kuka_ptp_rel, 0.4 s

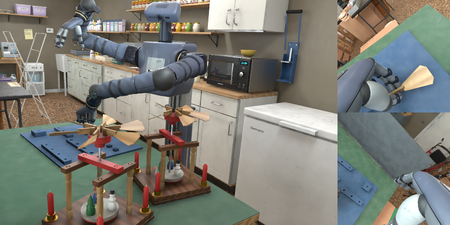R joints 115 56 -70 115 88 -102 57, 461 -229 412, 0 0 -100, 100 0 0, 96, tips 15 -12 123, 21 106 124, 4 106 125, -13 107 122, -28 104 102. L joints 83 17 -103 88 104 -42 -34, 469 -80 37, 0 0 -100, 10 99 0, 6, tips 15 -36 125, 24 -57 126, 7 -57 126, -10 -40 66, -21 -39 59. Torso joints 698. Base. Camera 1236 1057 466, -74 -63 -24, -66 75 5

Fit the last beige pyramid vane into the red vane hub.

R: PTP_REL {A1 0.03, A2 0.00, A3 0.02, A4 0.05, A5 0.03, A6 -0.03, A7 0.04}
L: PTP_REL {A1 0.60, A2 0.29, A3 0.27, A4 0.71, A5 0.03, A6 -0.36, A7 0.60}
L: GRIP(0.0)
L: SET_thumb({thumb_x 1.0, thumb_y -5.9, thumb_z -2.4})
L: SET_index({index_x -0.5, index_y 4.2, index_z -1.5})
L: SET_middle({middle_x -0.8, middle_y 3.1, middle_z -1.6})
L: SET_ring({ring_x 0.1, ring_y -0.1, ring_z -1.0})
